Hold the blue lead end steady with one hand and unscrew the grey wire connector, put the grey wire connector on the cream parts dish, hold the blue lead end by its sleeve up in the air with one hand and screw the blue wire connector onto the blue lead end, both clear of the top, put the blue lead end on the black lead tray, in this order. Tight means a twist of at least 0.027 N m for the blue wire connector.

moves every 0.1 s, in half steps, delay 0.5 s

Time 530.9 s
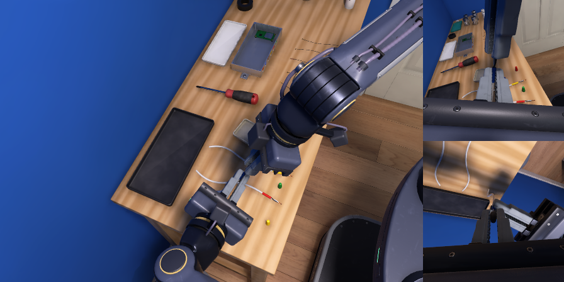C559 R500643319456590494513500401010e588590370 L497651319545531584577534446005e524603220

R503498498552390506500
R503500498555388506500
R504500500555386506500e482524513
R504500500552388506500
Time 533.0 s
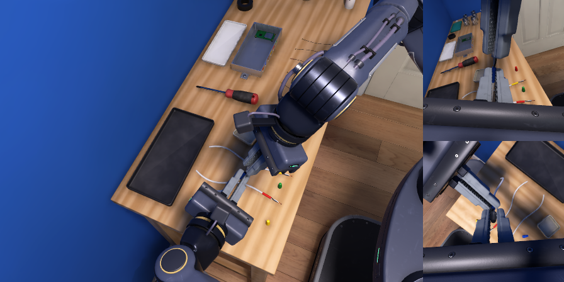C559 R500643318457590494471492596010e576606379 L497651319545531584577534446005e524603220

R503498501480540498500
R503498501467568496500
R503498501456592496500e507488496
R503498501450606495500
R503498501445612494500
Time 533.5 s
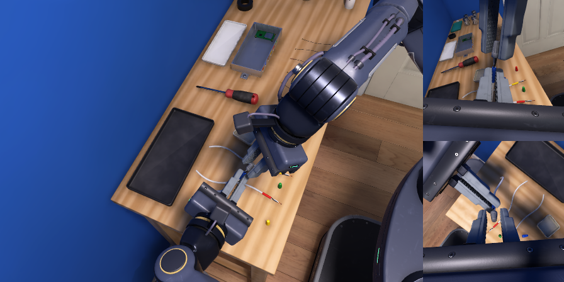C559 R500643318457590495472492596020e576606379 L497651319545531584577534446005e524603220

R502498499445612494500e513482490
R502498499445614494500
R503498501448610494500
R503498501446610492500e510484489
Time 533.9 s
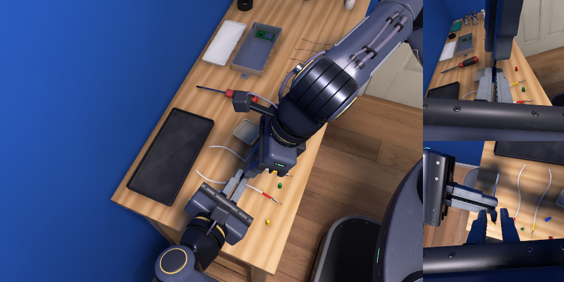C559 R500643318457590495522517596020e578603379 L497650319545531584577534446005e524603220

R503498501446610492500
R503500501446614492500
R504498500448612494500e512482488
R504498500448612494500
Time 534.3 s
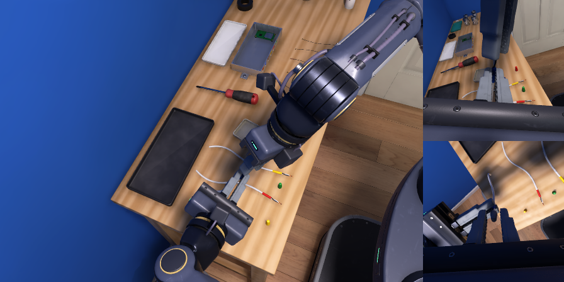C559 R500643318457590494577540549020e581599377 L497651319545531584577534446005e524603220

R501498502445612494500
R503498501445612494500
R503498501445612494500e511486487
R503498501448610494500
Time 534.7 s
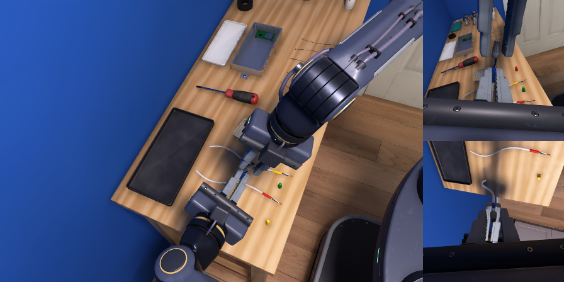C559 R500643319457590495585539465020e584595374 L497651319545531584577534446005e524603220

R503500501448610494500
R502498499445614494500
R502498499450600495500e508490486
R503498501459586494500
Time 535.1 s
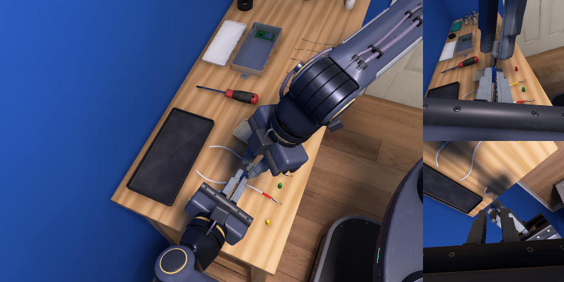C559 R500643319457590495522505403020e587591371 L497651319545531584577534446005e524603220

R503498501473558498480
R503498501487526498500
R503498501496506500500
hold
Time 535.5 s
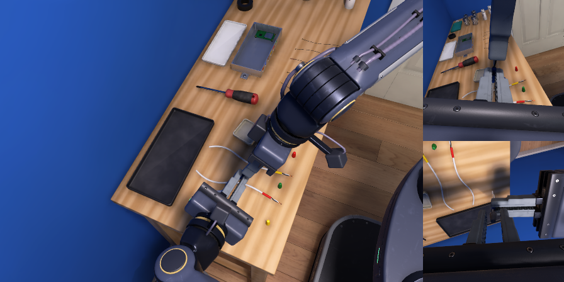C559 R500643318457590495448470420020e589588367 L497651319545531584577534446005e524603220

hold
hold
R503500501507486500500
R503500501518462503500
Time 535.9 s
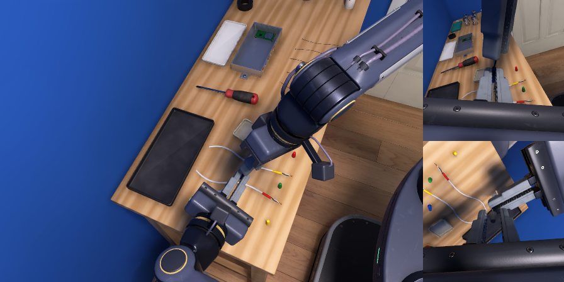C559 R500643318457590495425461447020e591586365 L497651319545531584577534446005e524603220

R503498501533434504500
R503498501545410505500e485516518
R503498501551394507500
R503498501552390506500
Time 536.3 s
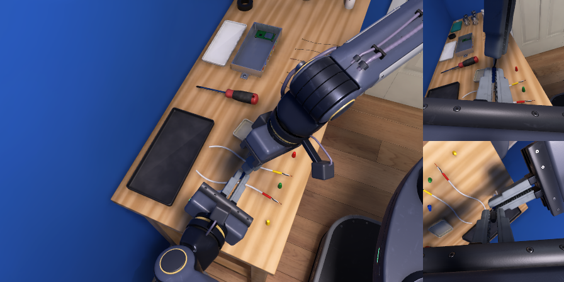C559 R500643318457590494425460448010e591586366 L497650319545531584577534446005e524603220

R503498501552390506500
R502498499552390506500e483520518
R502498499554388508500
R503500501554386508500
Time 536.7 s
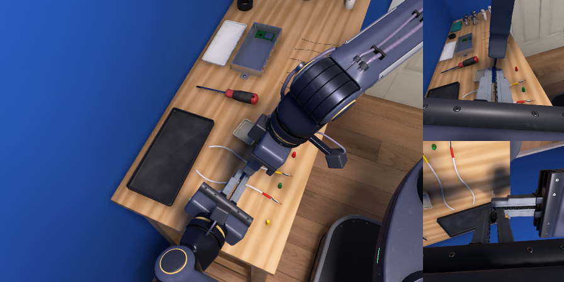C559 R500643318457590495464477410010e589588368 L497650319545531584577534446005e524603220

R503498501554388508500e484522516
R503498501554390508500
R502498499554390508500
R503498498555388506500e482522513
